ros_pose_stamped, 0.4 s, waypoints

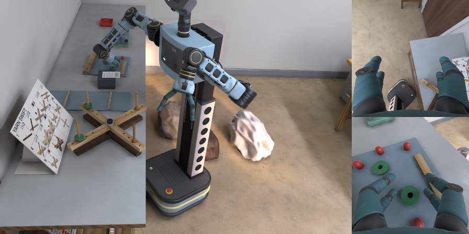R 166 -631 54, -59 -40 -71, -56 83 0, 58, tips 19 -37 131, 19 37 131, -19 37 131, -19 -37 131. L 402 469 436, 42 24 -88, 73 -67 16, 112, tips 19 66 131, 19 -66 131, -19 -66 131, -19 66 131. Base. Camera 1009 1275 1196, -48 -63 -61, -83 55 7
right_pose: {position: {x: 0.1657, y: -0.6312, z: 0.0540}, orientation: {x: 0.270, y: -0.883, z: 0.112, w: 0.366}}
right_gripper: {position: 0.0581}
right_thumb: {thumb_x: 0.0187, thumb_y: -0.0371, thumb_z: 0.1313}
right_index: {index_x: 0.0186, index_y: 0.0372, index_z: 0.1314}
right_middle: {middle_x: -0.0186, middle_y: 0.0367, middle_z: 0.1310}
right_ring: {ring_x: -0.0186, ring_y: -0.0372, ring_z: 0.1310}
left_pose: {position: {x: 0.4019, y: 0.4693, z: 0.4361}, orientation: {x: -0.878, y: -0.408, z: -0.247, w: 0.023}}
left_gripper: {position: 0.1117}
left_thumb: {thumb_x: 0.0186, thumb_y: 0.0661, thumb_z: 0.1310}
left_index: {index_x: 0.0186, index_y: -0.0661, index_z: 0.1311}
left_middle: {middle_x: -0.0186, middle_y: -0.0661, middle_z: 0.1311}
left_ring: {ring_x: -0.0186, ring_y: 0.0661, ring_z: 0.1310}
base: {forward: 0.0000, left: 0.0000, turn_left: 0.000}

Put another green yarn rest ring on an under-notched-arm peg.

right_pose: {position: {x: 0.1659, y: -0.6311, z: 0.0704}, orientation: {x: 0.270, y: -0.884, z: 0.112, w: 0.366}}
right_gripper: {position: 0.0589}
right_thumb: {thumb_x: 0.0188, thumb_y: -0.0374, thumb_z: 0.1313}
right_index: {index_x: 0.0186, index_y: 0.0383, index_z: 0.1306}
right_middle: {middle_x: -0.0186, middle_y: 0.0373, middle_z: 0.1310}
right_ring: {ring_x: -0.0186, ring_y: -0.0378, ring_z: 0.1309}
left_pose: {position: {x: 0.4018, y: 0.4693, z: 0.4361}, orientation: {x: -0.878, y: -0.408, z: -0.248, w: 0.022}}
